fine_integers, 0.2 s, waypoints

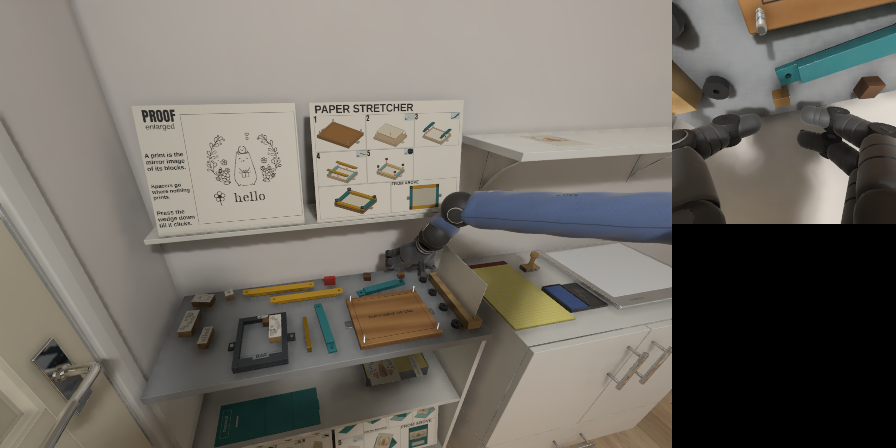R 830 -471 50, 55 -1 -83, 27 95 17, 40, tips 0 -36 162, 15 26 160, -15 26 160. Base. Head -16 28. Camera 143 -32 641, 85 -23 -47, -27 -96 0
83019,-47099,5050,4173,25236,1180,3982,0,-3620,16164,1517,2609,15994,-1517,2616,15997,0,0,0,-2708,4850

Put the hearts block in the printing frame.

83574,-47010,3964,4068,25279,1157,3201,0,-2989,15831,1517,2500,15968,-1517,2484,16025,-3,11,0,-2708,4850
